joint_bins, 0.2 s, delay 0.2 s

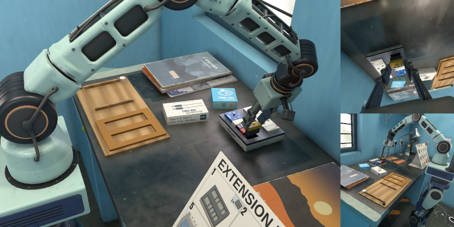R joints 3 50 -6 79 35 61 62, 618 47 96, 0 43 -90, -100 0 0, 43. Torso joints 436. Base. Camera 63 -614 705, 32 75 -58, 92 -40 0

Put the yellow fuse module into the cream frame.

128 130 128 128 128 126 127 60 128 128 128 128
